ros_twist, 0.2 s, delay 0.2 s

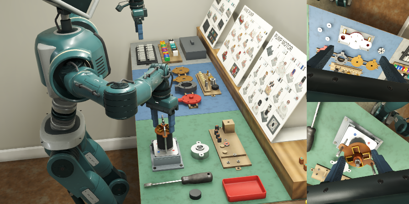R 324 -251 132, 0 0 -100, -64 77 0, 63. L 327 349 302, 0 0 -100, 0 100 0, 110. Base. Camera 153 -1460 845, 10 89 -45, 98 -15 -8

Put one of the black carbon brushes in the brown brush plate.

right_twist: {linear: {x: 0.010, y: 0.006, z: 0.123}, angular: {x: 0.01, y: 0.00, z: -0.04}}
right_gripper: {position: 0.063}
left_twist: {linear: {x: 0.000, y: 0.000, z: 0.000}, angular: {x: 0.00, y: 0.00, z: 0.00}}
left_gripper: {position: 0.110}
cmd_vel: {linear: {x: 0.000, y: 0.000}, angular: {z: 0.00}}
